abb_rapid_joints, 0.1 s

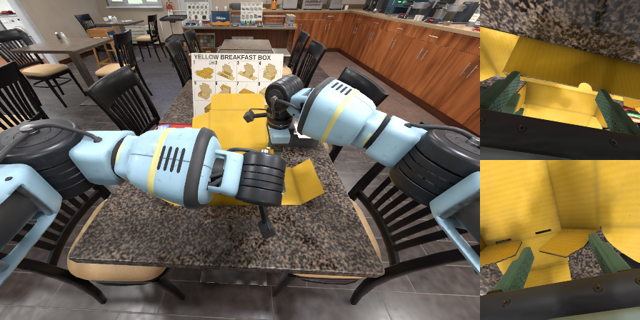R joints 118 15 -81 63 -101 93 -44, 650 -109 840, 7 -1 -100, 100 1 7, 81. L joints 122 9 -94 109 55 -92 100, 504 -30 847, 55 0 -83, 0 100 0, 110. Torso joints 317. Base. Head 0 44. Camera 223 0 1222, 72 0 -69, 0 -100 0
T_ROB_R: MoveAbsJ [117.9,15.2,-80.8,62.9,-101.1,92.6,-44.0], vmax, fine, tool0;
T_ROB_R: g_MoveTo 80.5;
T_ROB_L: MoveAbsJ [121.9,9.4,-94.2,108.9,54.7,-92.3,100.3], vmax, fine, tool0;
T_ROB_L: g_MoveTo 110.0;
Set_torso [317.0];
Set_base [0.0,0.0,0.0];
Set_head [0.0,44.0];

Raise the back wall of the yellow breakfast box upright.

T_ROB_R: MoveAbsJ [117.9,16.5,-80.2,66.2,-98.8,95.6,-42.0], vmax, fine, tool0;
T_ROB_R: g_MoveTo 80.0;
T_ROB_L: MoveAbsJ [121.1,9.5,-94.7,108.4,54.6,-91.5,100.0], vmax, fine, tool0;
